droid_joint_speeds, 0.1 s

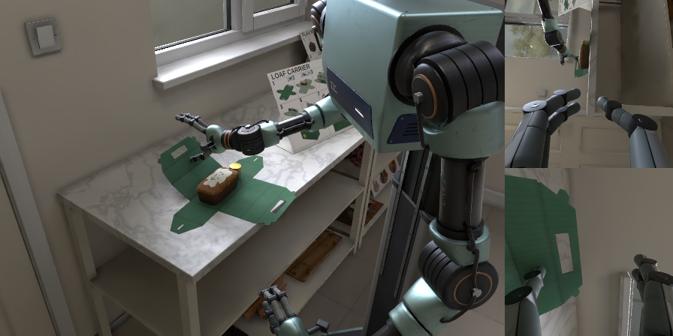R joints -30 25 110 -61 -47 94, 428 -485 140, 75 -62 -22, 17 -15 97, 126, tips 0 -74 146, 12 73 147, -12 72 147. L joints -15 8 62 108 -82 -133, 290 79 0, 27 -96 0, 0 0 -100, 24, tips 0 21 146, 12 -20 147, -12 -20 147. Torso joints 781. Base. Camera 451 734 748, -16 -84 -51, -98 18 1

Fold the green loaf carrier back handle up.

[0.09, 0.00, 0.10, 0.38, 0.04, -0.38, 0.00, 0.000, 0.060, -0.002, 0.000, -0.043, 0.001, 0.000, -0.039, -0.002, 0.00, 0.00, 0.00, 0.00, 0.00, 0.00, 0.81, 0.000, 0.000, 0.000, 0.000, 0.000, 0.000, 0.000, 0.000, 0.000, 0.000, 0.000, 0.000, 0.00]
